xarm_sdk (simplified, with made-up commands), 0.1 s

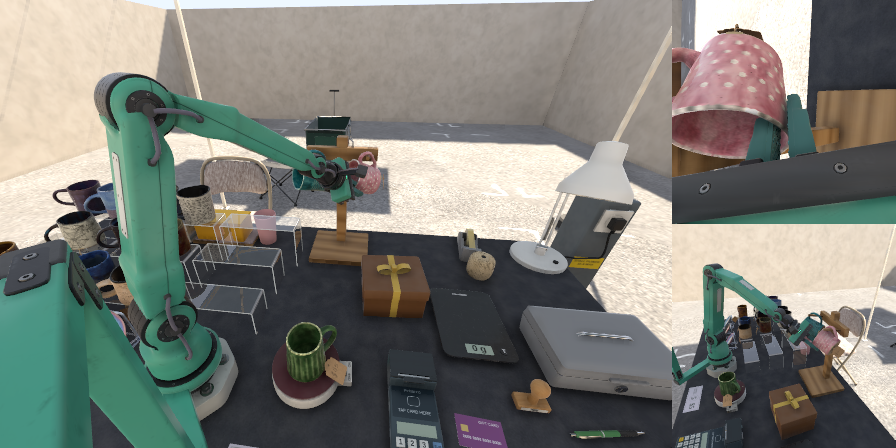R 544 95 270, 81 14 -57, -34 -68 -65, 8. Camera 35 -449 609, 53 67 -52, 79 -62 0
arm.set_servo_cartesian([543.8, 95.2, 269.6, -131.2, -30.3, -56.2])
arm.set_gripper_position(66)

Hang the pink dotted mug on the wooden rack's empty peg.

arm.set_servo_cartesian([543.8, 95.2, 268.6, -131.1, -30.4, -56.3])
arm.set_gripper_position(351)
